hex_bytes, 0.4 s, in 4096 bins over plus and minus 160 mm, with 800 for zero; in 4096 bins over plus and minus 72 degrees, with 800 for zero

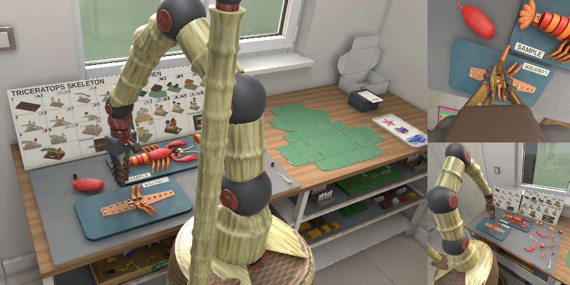R -228 889 1069, 0 100 1, 65 0 76, 12. Base. Camera 1000, 5 56 83, 100 -9 0

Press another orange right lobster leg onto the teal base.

66F7BE8167FB8019D9FFF800800800
